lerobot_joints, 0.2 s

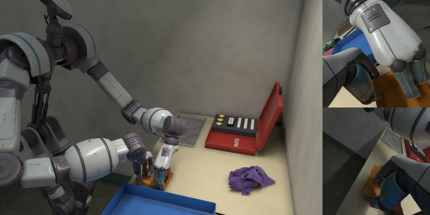R joints 56 48 -59 109 78 -60 -43, 551 -102 32, 3 -1 -100, 3 100 0, 36, tips 21 29 153, 30 86 155, 6 86 154. L joints 52 12 -42 89 58 -80 -43, 641 -108 32, -2 0 -100, -4 100 0, 36, tips 21 -30 153, 30 -86 154, 6 -86 154. Torso joints 511. Base. Camera 974 -1063 802, -30 87 -38, 94 33 0
{"right_j1.pos": 55.8, "right_j2.pos": 48.1, "right_j3.pos": -59.0, "right_j4.pos": 109.4, "right_j5.pos": 78.3, "right_j6.pos": -59.9, "right_j7.pos": -43.3, "right_grip.pos": 31, "right_thumb_x.pos": 21.3, "right_thumb_y.pos": 29.4, "right_thumb_z.pos": 153.0, "right_index_x.pos": 30.0, "right_index_y.pos": 86.1, "right_index_z.pos": 154.5, "right_middle_x.pos": 5.9, "right_middle_y.pos": 86.3, "right_middle_z.pos": 154.2, "left_j1.pos": 52.3, "left_j2.pos": 12.0, "left_j3.pos": -42.1, "left_j4.pos": 88.6, "left_j5.pos": 57.7, "left_j6.pos": -79.8, "left_j7.pos": -43.2, "left_grip.pos": 30, "left_thumb_x.pos": 21.3, "left_thumb_y.pos": -29.6, "left_thumb_z.pos": 152.9, "left_index_x.pos": 29.9, "left_index_y.pos": -86.2, "left_index_z.pos": 154.5, "left_middle_x.pos": 6.2, "left_middle_y.pos": -86.3, "left_middle_z.pos": 154.2, "t1.pos": 511.0, "forward.pos": 0.0, "left.pos": 0.0, "turn_left.pos": 0.0}

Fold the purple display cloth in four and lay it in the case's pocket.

{"right_j1.pos": 56.0, "right_j2.pos": 48.2, "right_j3.pos": -58.9, "right_j4.pos": 109.8, "right_j5.pos": 78.4, "right_j6.pos": -60.1, "right_j7.pos": -43.0, "right_grip.pos": 33, "right_thumb_x.pos": 21.3, "right_thumb_y.pos": 27.4, "right_thumb_z.pos": 153.0, "right_index_x.pos": 30.0, "right_index_y.pos": 88.1, "right_index_z.pos": 154.5, "right_middle_x.pos": 5.9, "right_middle_y.pos": 88.3, "right_middle_z.pos": 154.2, "left_j1.pos": 52.4, "left_j2.pos": 12.0, "left_j3.pos": -42.1, "left_j4.pos": 88.8, "left_j5.pos": 57.7, "left_j6.pos": -80.0, "left_j7.pos": -43.0, "left_grip.pos": 32, "left_thumb_x.pos": 21.4, "left_thumb_y.pos": -27.6, "left_thumb_z.pos": 152.9, "left_index_x.pos": 29.9, "left_index_y.pos": -88.2, "left_index_z.pos": 154.5, "left_middle_x.pos": 6.2, "left_middle_y.pos": -88.3, "left_middle_z.pos": 154.2, "t1.pos": 511.0, "forward.pos": -0.1, "left.pos": 0.0, "turn_left.pos": 0.0}
